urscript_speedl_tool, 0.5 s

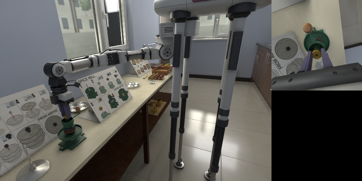R -358 354 641, 1 100 0, 86 0 -51, 27. Base. Camera 515, -2 36 93, 100 6 0

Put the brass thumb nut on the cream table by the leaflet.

speedl(in_tool([-0.001, 0.000, -0.001, 0.00, 0.01, -2.02]), a=5)
rq_move(255)
set_base([0.000, 0.000, 0.000])
